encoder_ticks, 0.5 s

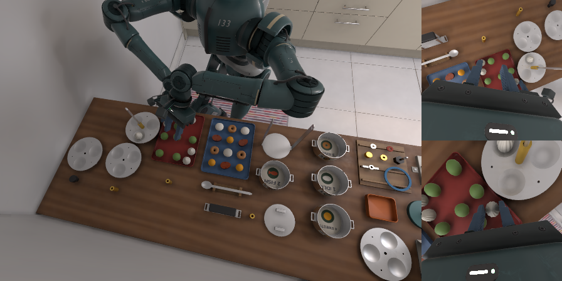R joints 103 8 -121 106 -117 64 109, 466 5 47, 50 1 -87, 0 -100 0, 31. L joints 118 44 -104 111 -97 76 68, 510 170 244, 50 0 -87, -1 -100 0, 40. Torso joints 343. Base. Camera 596 476 833, -24 -29 -93, -68 73 -6
3224,2140,675,3252,713,2781,3283,31,3392,2552,865,3316,945,2917,2819,40,343,0,0,2048

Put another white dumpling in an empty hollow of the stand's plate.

3331,2390,618,3467,660,2659,3070,30,3393,2552,866,3315,945,2917,2818,40,343,0,0,2048
